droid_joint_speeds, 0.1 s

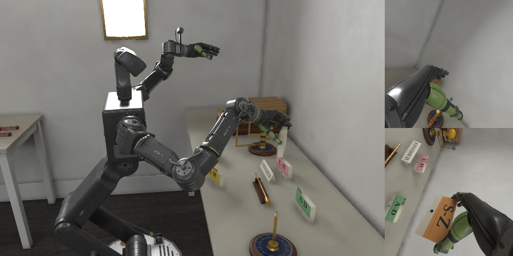R joints 71 57 -40 102 58 -69 -42, 601 -343 333, 68 -45 -58, 55 84 0, 96, tips 15 -21 119, 21 115 118, 4 115 122, -12 109 120, -28 107 100. L joints 115 51 -58 123 50 -102 131, 463 197 562, 84 -44 -33, -51 -83 -20, 96, tips 15 12 123, 21 -106 124, 4 -106 125, -13 -107 122, -28 -104 102. Torso joints 360. Base. Camera 88 -1352 803, 15 92 -37, 99 -17 -1

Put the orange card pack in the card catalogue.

[0.01, 0.00, 0.00, 0.02, -0.01, -0.01, 0.02, 0.00, 0.000, 0.000, 0.000, 0.000, 0.000, 0.000, 0.000, 0.000, 0.000, 0.000, 0.000, 0.000, 0.000, 0.000, 0.000, 0.00, 0.02, 0.01, 0.01, 0.01, 0.00, 0.00, 0.00, 0.000, 0.000, 0.000, 0.000, 0.000, 0.000, 0.000, 0.000, 0.000, 0.000, 0.000, 0.000, 0.000, 0.000, 0.000, 0.000, 0.031, 0.159, 0.29]
